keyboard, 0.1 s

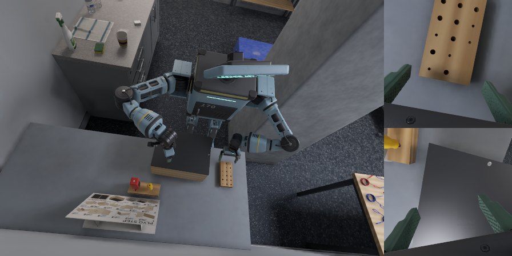R 7 1001 381, 0 100 1, -35 -1 94, 90. L 454 1231 433, -2 93 -36, -100 1 7, 108. Base. Camera 2058, 13 87 48, 99 -15 0

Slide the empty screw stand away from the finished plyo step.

L> f11 s2
